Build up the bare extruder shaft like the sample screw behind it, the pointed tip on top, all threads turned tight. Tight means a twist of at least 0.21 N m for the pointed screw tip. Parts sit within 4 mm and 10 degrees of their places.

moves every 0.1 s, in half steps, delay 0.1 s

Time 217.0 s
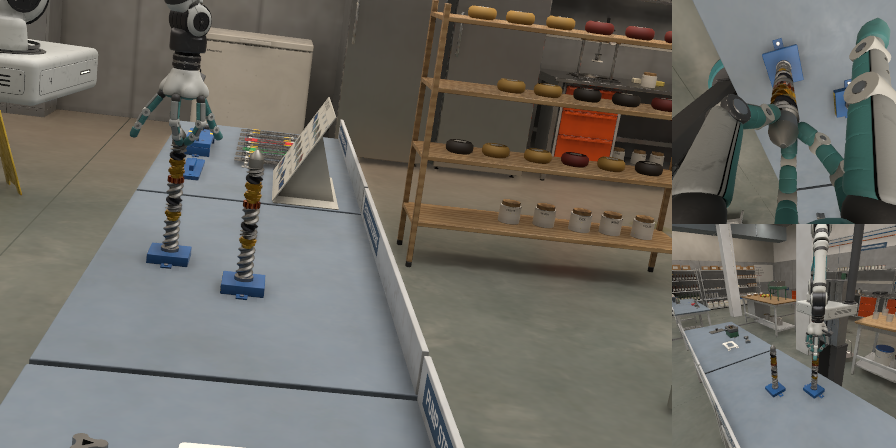C515 R428602776500600500536500407022t500481645i597469642m512513646r493519646l408470644e387456735

Rt502528480m478485483
Rt502528480m479485483r507469480
Rt501522486i502499499m486486488r509477485
Rt500508496i501500500m494496496r502491496
R491494495t500499500m500501500r499500500
Rr499500500
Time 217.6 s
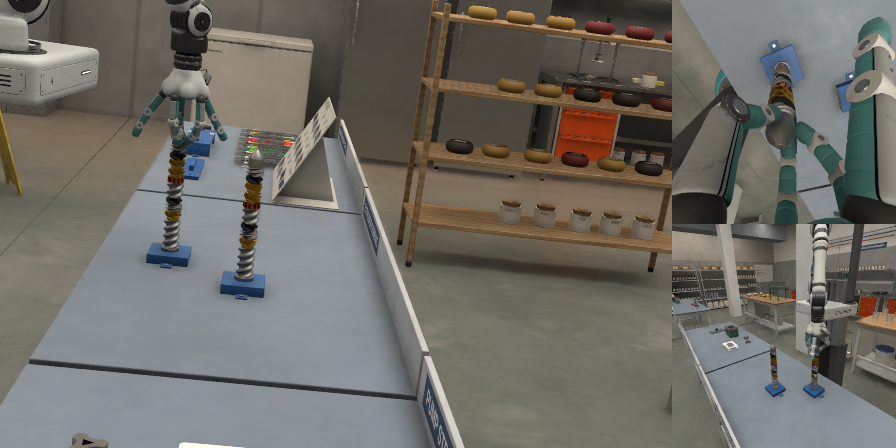C515 R428602776500600500529500404022t500480645i598468642m512512645r493519646l408470644e386455735

R493494496t500501499
R495486497m498499499
R495474497t500499499i503499498m499501499r497502500l497499499
R492458490500496500500t500495499i506498496m502506499r494505500l494498497
R488448481500488500500t500490500i509497493m506511499r491507500l490497493
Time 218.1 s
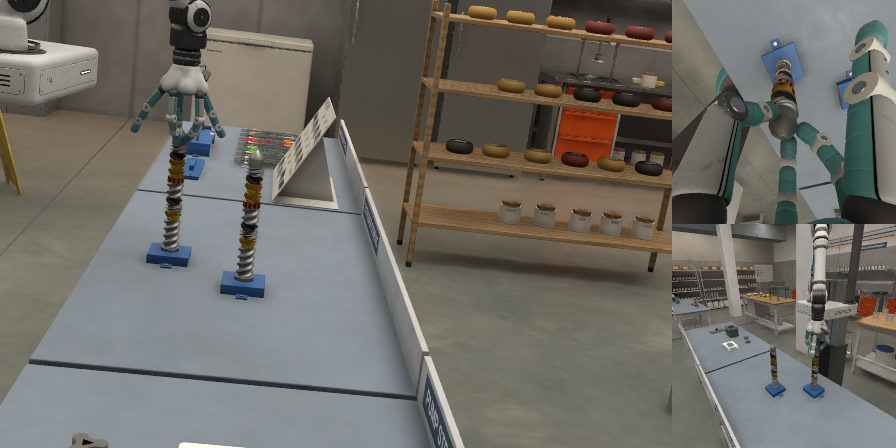C515 R427599775500600500529500404027t500477646i596469643m513515646r492520646l407469644e385454733

R488446462500480500500t500488501i512496490m508512501r490508501l489497492
R487448443500474500500i509497492m506509501
R489456421500468500500i507497494r495503500l490497492
R493466407499462502500i505498496l492497493
R495474408499462502500i505498496
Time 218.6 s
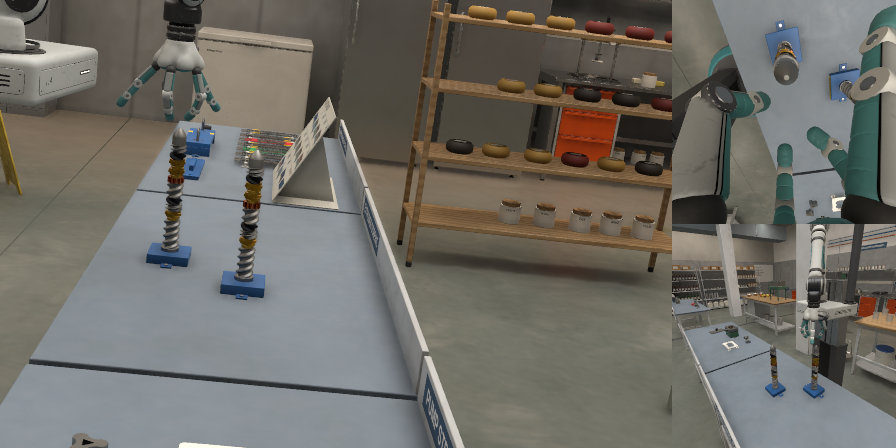C515 R425587766500600500545500410052t500465646i604466637m520527646r481528647l395466636e373447719

R495478422498466499500
R495484443498474499500i504499496
R495488462497482501500i504499496l499500499
R498494480499490502500
Ri502499498
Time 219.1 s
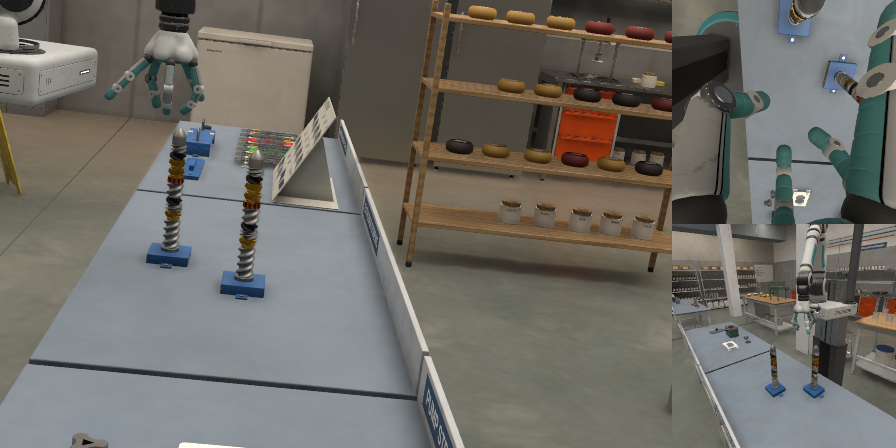C515 R424581746500600500569500428055t500464646i608465633m521528646r479528646l388463630e364444709

hold
hold
hold
hold
hold
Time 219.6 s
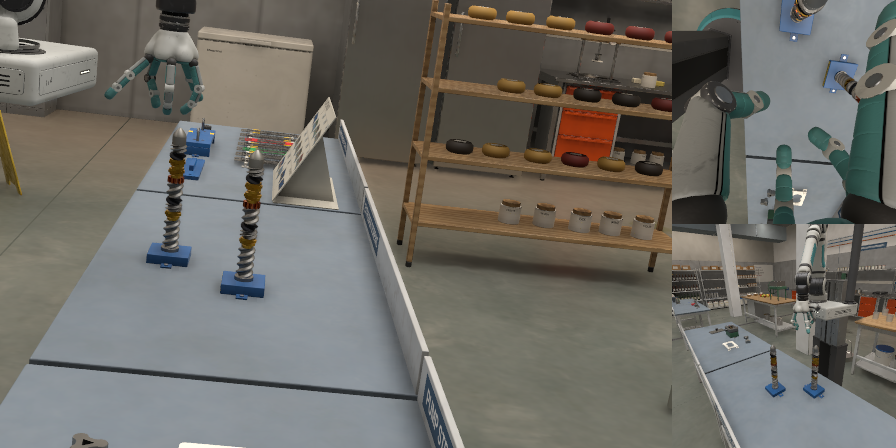C515 R424581745499600500571500430055t500464646i607465634m521528646r479528646l387463629e364444709

hold
hold
R499500497
hold
hold
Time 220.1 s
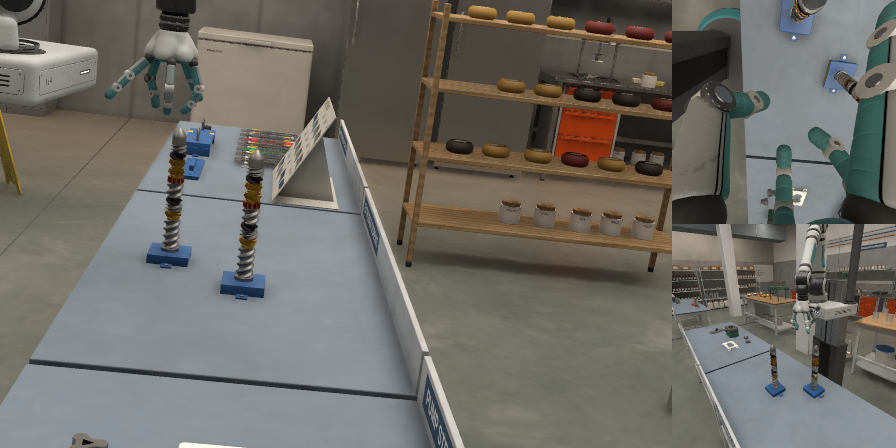C515 R424581744499600500571500430055t500464646i607465634m521528646r479528646l387463629e364444709

done
